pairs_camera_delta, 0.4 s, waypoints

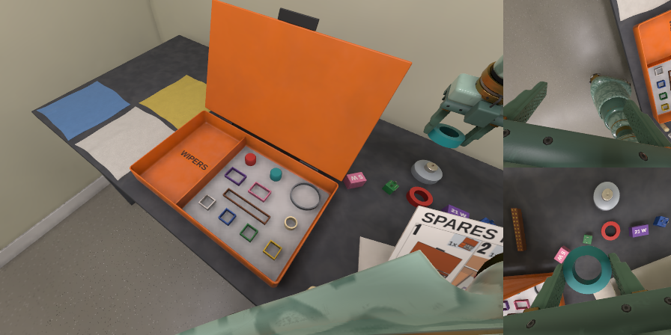R 415 -73 496, 7 47 88, 86 41 -29, 60. L -463 -31 287, 0 58 81, 96 -24 17, 110. Base. Head -17 54. Camera 616, 0 -58 -81

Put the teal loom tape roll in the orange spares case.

R: position x=-91 y=+30 z=-44 rotation rx=-4.4 ry=+0.2 rz=+4.2 grip=-6 | L: position x=+0 y=+0 z=+0 | base forward=+0 left=+0 turn_left=+0.0 | head pan=+0.1 tilt=+0.0
